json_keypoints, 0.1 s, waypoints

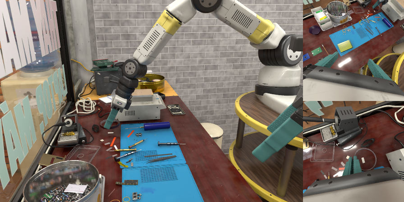R 776 -191 806, 45 -5 -89, -9 -100 1, 5. L 434 326 996, 35 -35 -87, -71 -71 0, 110. Camera 718 689 1221, -13 -93 -34, -99 14 -1
{"right": {"points": [721.6, -185.6, 913.3, 777.0, -178.9, 806.3, 774.7, -203.7, 806.4]}, "left": {"points": [391.3, 368.3, 1099.9, 387.7, 280.1, 995.8, 479.6, 372.1, 995.9]}}

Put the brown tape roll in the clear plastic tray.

{"right": {"points": [714.1, -121.4, 915.1, 767.3, -103.7, 808.2, 769.6, -128.6, 808.2]}, "left": {"points": [391.1, 367.9, 1100.1, 387.6, 279.6, 996.1, 479.4, 371.6, 996.2]}}
